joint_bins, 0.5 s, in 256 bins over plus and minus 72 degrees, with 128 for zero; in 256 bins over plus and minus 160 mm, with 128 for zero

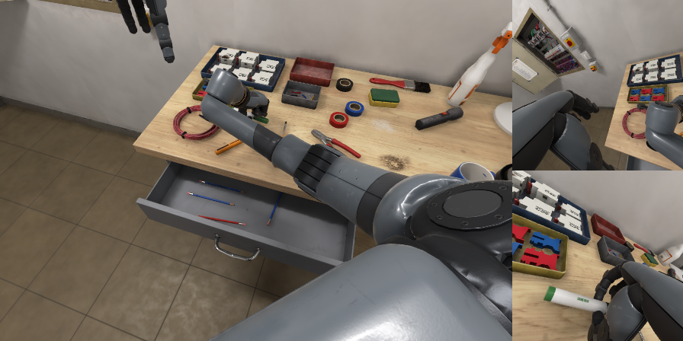R joints 43 17 -26 53 -5 -91 97, 685 -311 930, 1 -3 -100, 25 -97 3, 4, tips 16 30 107, 25 57 108, 6 44 67, -13 41 59. L joints 112 36 -80 74 -98 79 -117, 593 -84 1291, 0 0 -100, -100 0 0, 96, tips 17 13 122, 29 -106 123, 6 -107 125, -18 -107 121. Torso joints 773. Camera 115 -33 1518, 52 -26 -81, -45 -89 0

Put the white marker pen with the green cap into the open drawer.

128 128 128 129 128 127 128 0 128 128 128 128 128 128 128 129 126 128 129 126 128 128 128 128 128 128 128 255 128 128 128 128 128 128 128 128 128 128 128 128 128
